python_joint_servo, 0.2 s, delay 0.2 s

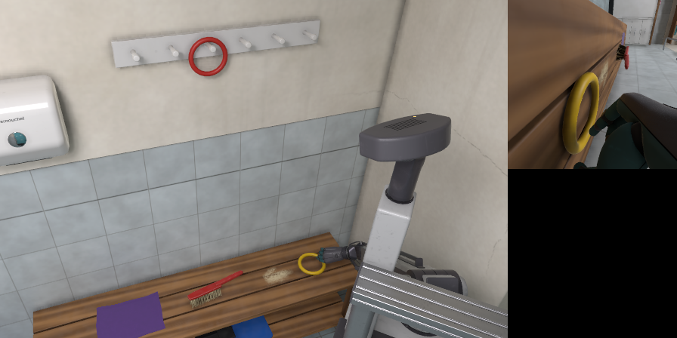R joints -25 50 273 -102 55 -5, 588 432 38, 52 59 -62, -75 66 0, 21, tips 15 20 122, 15 75 123, 6 36 86, -8 32 78, -18 33 70. Torso joints 604. Camera -967 182 1750, 73 30 -61, 41 -91 3
arm.servo_j([-0.439, 0.879, 0.273, -1.774, 0.965, -0.083])
arm.gripper.move(0.021)
arm.move_thumb(0.015, 0.020, 0.122)
arm.move_index(0.015, 0.075, 0.123)
arm.move_middle(0.006, 0.036, 0.086)
arm.move_ring(-0.008, 0.032, 0.078)
arm.move_little(-0.018, 0.033, 0.070)
torso.move(0.604)

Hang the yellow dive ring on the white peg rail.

arm.servo_j([-0.440, 0.866, 0.278, -1.764, 0.962, -0.099])
arm.gripper.move(0.019)
arm.move_thumb(0.015, 0.021, 0.122)
arm.move_index(0.015, 0.074, 0.123)
arm.move_middle(0.006, 0.036, 0.087)
arm.move_ring(-0.009, 0.032, 0.078)
arm.move_little(-0.018, 0.033, 0.071)
